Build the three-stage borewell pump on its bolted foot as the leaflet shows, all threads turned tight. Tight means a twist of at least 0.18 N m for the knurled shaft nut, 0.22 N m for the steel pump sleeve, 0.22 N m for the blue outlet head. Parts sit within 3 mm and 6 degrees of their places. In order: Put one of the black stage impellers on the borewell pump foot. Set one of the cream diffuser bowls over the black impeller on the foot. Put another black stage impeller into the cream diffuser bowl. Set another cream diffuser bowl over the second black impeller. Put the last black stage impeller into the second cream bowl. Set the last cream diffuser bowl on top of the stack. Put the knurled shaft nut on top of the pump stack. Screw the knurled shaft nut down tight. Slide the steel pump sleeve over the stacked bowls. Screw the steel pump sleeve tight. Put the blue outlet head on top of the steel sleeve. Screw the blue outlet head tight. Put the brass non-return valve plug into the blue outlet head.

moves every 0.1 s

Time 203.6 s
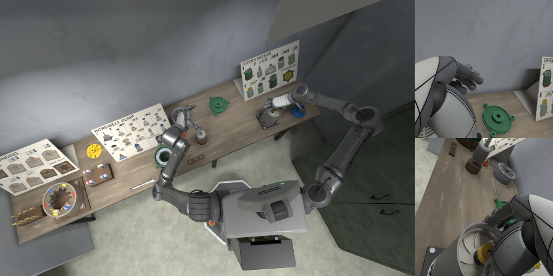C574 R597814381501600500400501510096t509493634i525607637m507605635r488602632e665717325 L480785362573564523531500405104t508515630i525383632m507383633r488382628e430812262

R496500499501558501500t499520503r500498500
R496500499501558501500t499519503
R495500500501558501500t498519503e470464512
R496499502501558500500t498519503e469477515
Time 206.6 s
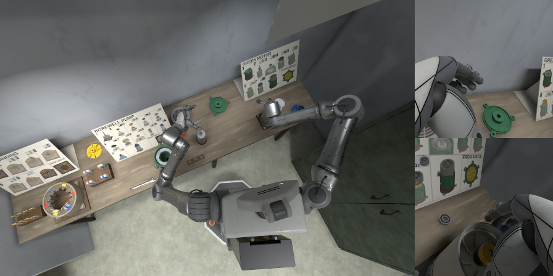C574 R596815384501600500565499576103t508485630i525619632m507618632r488618628e644713337 L479785362573564523531500405104t508515630i525383632m507383633r488382628e430812262

R499500495500442501500e542496476
R499499495500441501500i500499500e545497472
R500499494500441502500e547506469
R502499494500442502500e541506470
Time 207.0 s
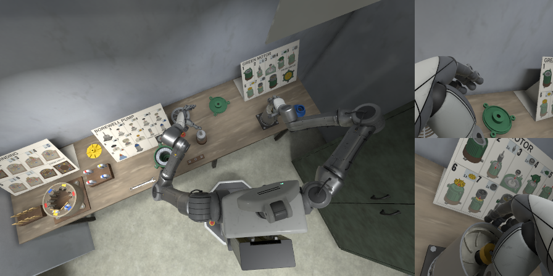C574 R595815383501600499487501599103t508485630i525617632m507618632r488618628e662713327 L479785362573564523531500405104t508515630i525383632m507383633r488382628e430812262

R504499495500442502500e527498477
R504499496500442502500e509489489
R503498497500442502500
R502498498500442501500e477483514
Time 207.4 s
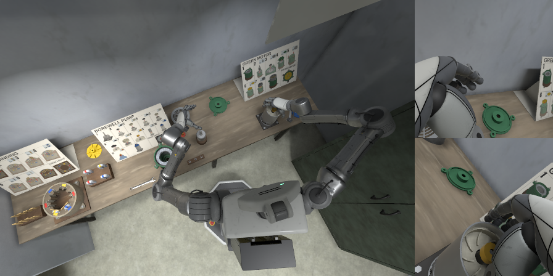C574 R596815381501600501418500557103t508485630i525617632m507618632r488618628e666708321 L480785362573564523531500405104t508515630i525383632m507383633r488382628e430812262

R503497499500441501500e475497519
R504498498499442500500e480516520
R506500498498442500500e484535521
R507500499498442499500e480541523
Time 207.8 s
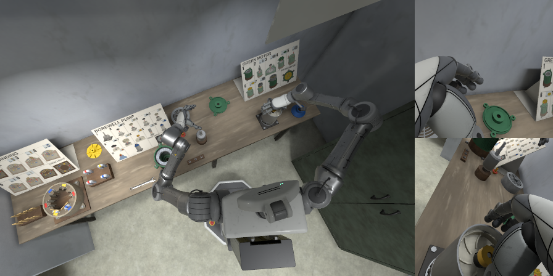C574 R598815381500600502403500477103t508485630i525617632m507618632r488618628e659713329 L480785362573564523531500405104t508515630i525383632m507383633r488382628e430812262

R507501501498443499500e468534526
R504500502499443499500
R501499502499442499500
R500499502499441498500e450517523
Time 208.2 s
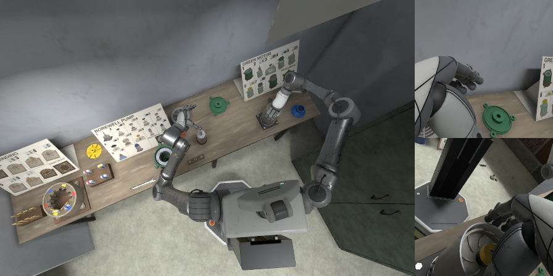C574 R600815382499600501452500412103t508485630i525617632m507618632r488618628e645723339 L480785362573564523531499405104t508515630i525383632m507383633r488382628e430812262

R500499502499442498500
R500499503500443498500
R500498503500444498500
R499498502500453498500
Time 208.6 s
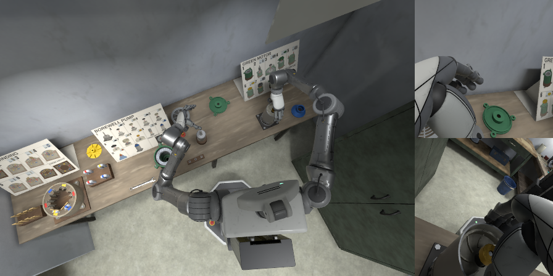C574 R600815384499600501529501404103t508485630i525617632m507618632r488618628e629723345 L479785362573564523531499405104t508515630i525383632m507383633r488382628e429812262

R499498501500466498500
R500499500500481499500
hold
hold
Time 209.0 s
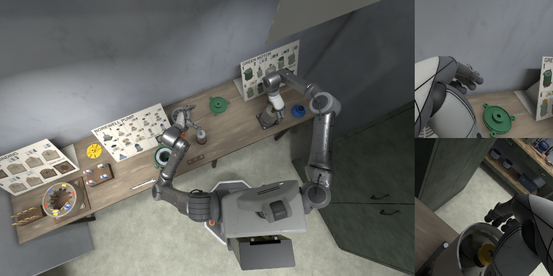C574 R599815384500600500551500414103t508485630i525617632m507618632r488618628e624721345 L479785362573564523531499405104t508515630i525383632m507383633r488382628e429812262

hold
R500499499t500501501i500498501m499499501r500499501
Rt500504503i500495503m499495503r500496503
R500499499500501500500
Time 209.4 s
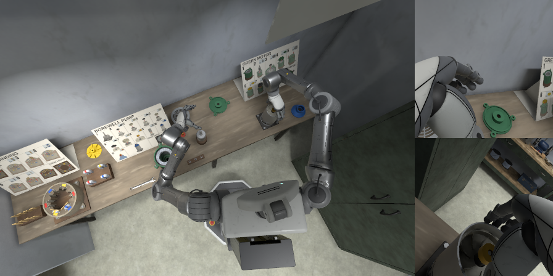C574 R599815384500600500551500414103t508486632i525615634m506616634r488616630e624721345 L479785362573564523531500405104t508515630i525383632m507383633r488382628e429812262

Rt501505502i500494502m500495502r500495502
R501499498t501507502i500494501m500495501r500494501
Rm500495500r500494500
Rt500502501i500495500m500495500r500495500
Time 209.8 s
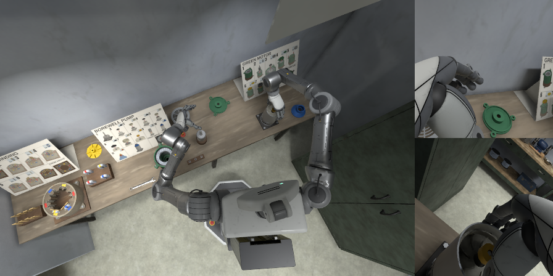C574 R599815384500600500550500414100t509492634i525608635m506609635r488609631e624721345 L479785362573564523531499405104t508515630i525383632m507383633r488382628e429812262

R501499499500503500500t500496499i500494500m500495500r500495500
R501499498500512500500m500494500r500495500
R502500497500524500500i500495500m500495500r500495500
R502500496500539500500t500501500i500499500m500499500r500494500e516512497
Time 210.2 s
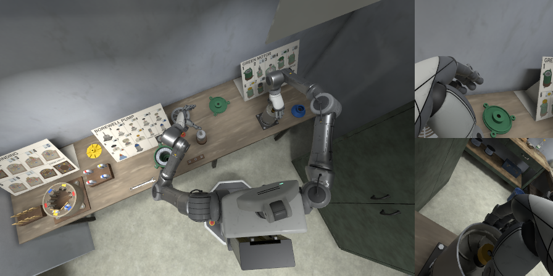C574 R599815383501600500528500404098t509489633i525602635m506604635r489603631e626723345 L479785362573564523531500405104t508515630i525383632m507383633r488382628e429812262

R501500496501551501500t500510503i499495501m500498501
R501499496501557501500t500518503i499492501m500496500
R501499495500559501500t500522503i499488501m500494500r500497500
R500500495500558501500t500520503r500496500
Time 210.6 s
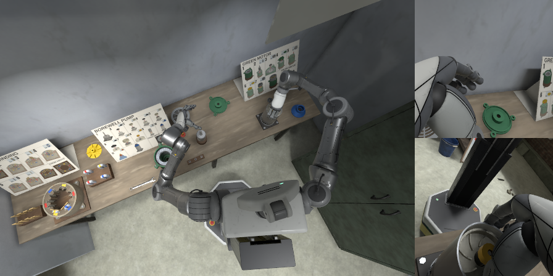C574 R599815382501600500450501413092t509495634i525602635m506605635r488601631e640726341 L479785362573564523531499405104t508515630i525383632m507383633r488382628e430812262

R499499495501558501500t499519503i499486501m500491500r501495500e547493477
R499499495501558501500t499518503e546490474
R498499496501559501500t499519503e544487471
R498499497501558501500t499520503m500492500
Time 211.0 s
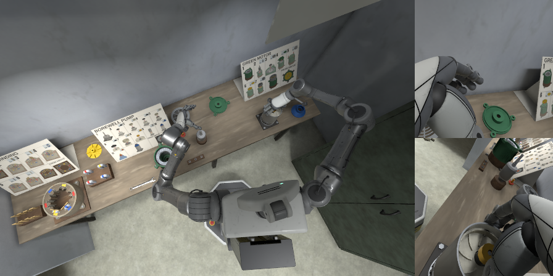C574 R598815381501600499402501479093t509493634i525601636m506604635r489601631e659721330 L479785362573564523531500405104t508515630i525383632m507383633r488382628e430812261

R497499497502558501500t499520503
R497500498502558501500t499520503
R497500499501558501500t499520503
R496499499501558501500t499520503
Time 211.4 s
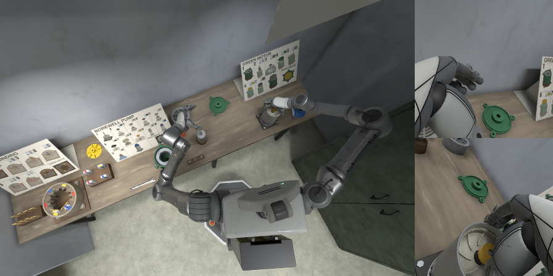C574 R596815382500600499419500558093t509493634i525601636m506604635r489601631e667712322 L480785362573564523531500405104t508515630i525383632m507383633r488382628e430812261

R496499500501558500500t499520503e471463511
R496498502501558500500t499520503e470477515
R498499501501558499500t499521503i499488500e479498515
R500499501501558498500t499521503m500494500e487519516
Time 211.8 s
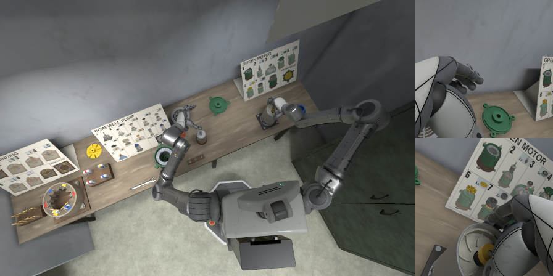C574 R596815384498600500489500599093t509493634i525600636m506604635r489600631e658703327 L480785362573564523531499405104t508515630i525383632m507383633r488382628e430812262

R500499501500557498500t499521503e489534518
R501500501500557498500t498521503m500493500e479530522
R501499500500558498500t498520503
R502499501500558498500t498520503r500495501
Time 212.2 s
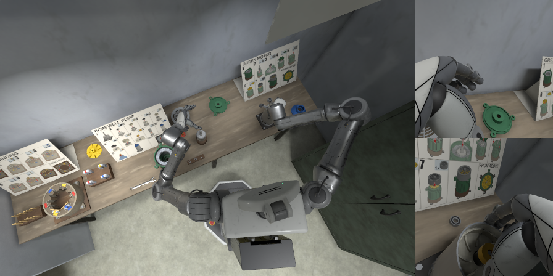C574 R596815385499600500566501575093t509493634i526601635m507604635r489600631e650714334 L480785362573564523531499405104t508515630i525383632m507383633r488382628e430812262

R502499500500556498500t498520503e459508521
R502499499499546499500t498520503
R501499499499534499500t498520503r500496500
R501499498500518499500t498520503
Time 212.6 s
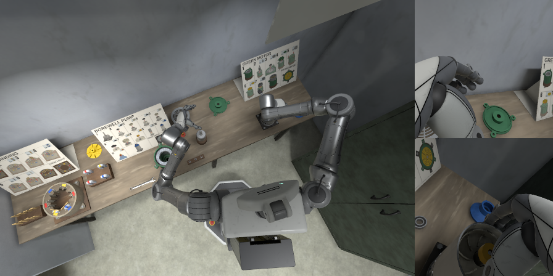C574 R597815385499600500597500525093t509493634i525601635m506604635r488600631e638717341 L479785362573564523531499405104t508515630i525383632m507383633r488382628e430812262

R500499498500507499500t498520503i499487501
Rt498520503r501496500
Rt498520503
Rt498514502i499490501m500494500r501497500
Rt499505501i500497500m500498500r500499500
R500499499500499500500t500499500i500501500m500501500r499500500
